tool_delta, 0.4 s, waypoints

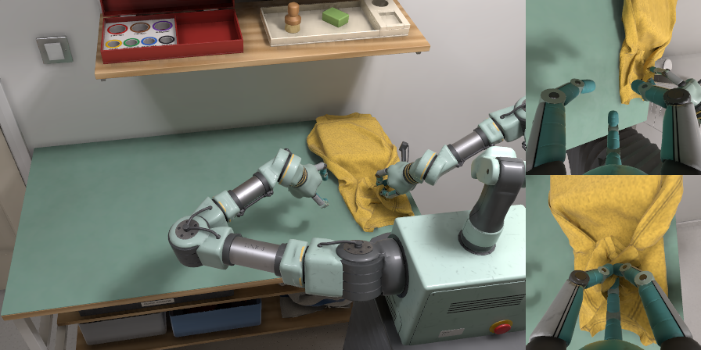R 370 1152 1134, -32 79 51, 80 52 -30, 0, tips 0 -7 147, 6 2 148, -9 5 148. L 162 1076 1037, 44 78 45, 47 -62 63, 60, tips 0 38 146, 33 -19 146, -33 -19 147. Base. Camera 1993, 1 70 71, 100 -1 0

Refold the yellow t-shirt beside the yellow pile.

R500500500500500500529t500477501i519512499m485508498 L500500500500500500501t500500500i501500500m500500500 B500500500
